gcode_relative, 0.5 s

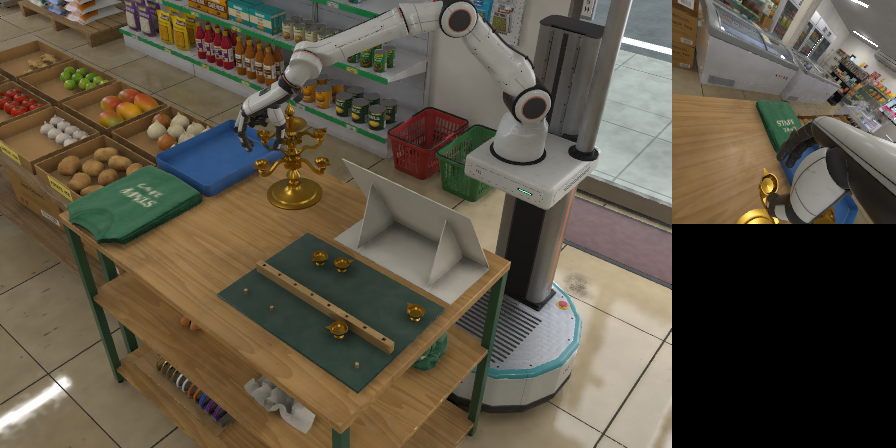R 649 -513 1070, 0 -3 -100, 65 -76 2, 55, tips 21 28 177, 34 105 178, 9 105 178, -14 57 92, -31 56 82. Base. Camera 1700 793 2041, -57 -55 -61, -69 73 -1

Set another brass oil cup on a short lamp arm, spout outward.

G91 G1 X10.0 Y94.7 Z-0.5 A-0.7 B0.3 C0.7 S58.2
M100 (little) 1.1 -1.0 2.3
